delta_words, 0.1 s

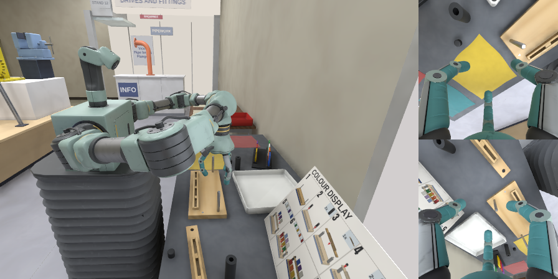R 39 370 619, 0 100 0, -43 0 90, 80, tips 0 -53 147, 39 23 147, -39 23 147. L 44 437 1094, 0 100 0, -17 0 -99, 80, tips 0 54 147, 39 -23 147, -40 -23 147. Base. Camera 617, 1 37 93, 100 -1 0

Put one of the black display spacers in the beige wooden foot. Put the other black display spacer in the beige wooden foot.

R right 9 down 10 near 61 ccw 10 close 10t500508500i496498500m504498500 L right 34 down 10 near 5 cw 5 close 11t500491500i496502500m504502500 B500500500
